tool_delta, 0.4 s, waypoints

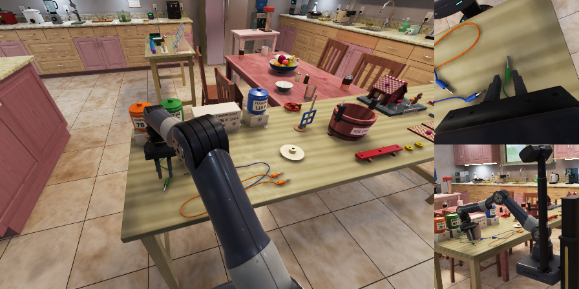R -196 545 475, 9 91 -40, -98 0 -21, 27. Base. Head -14 40. Camera 588, 0 64 77, 100 0 0

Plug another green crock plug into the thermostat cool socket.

R495503525501500500500 B500500500 E499500
